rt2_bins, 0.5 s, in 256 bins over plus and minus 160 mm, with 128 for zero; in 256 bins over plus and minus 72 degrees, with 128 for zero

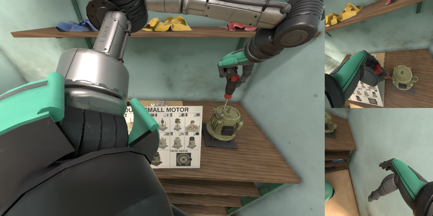R 259 -376 481, 0 0 -100, 99 14 0, 96, tips 15 -12 123, 21 106 124, 4 106 125, -13 107 122, -28 104 102. L 466 253 394, 31 0 -95, -15 -99 -5, 14, tips 13 -27 124, 16 -66 125, 7 -45 63, -10 -43 56, -22 -42 51. Base. Head 57 39. Camera 51 72 581, 42 65 -63, 84 -55 -1

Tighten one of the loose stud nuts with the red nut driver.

0 128 128 128 128 128 128 0 128 128 128 128 128 128 128 128 128 128 128 128 128 128 128 128 128 120 133 129 94 255 128 128 128 128 128 128 128 128 128 128 128 128 128 128 128 128 128 128 128 128
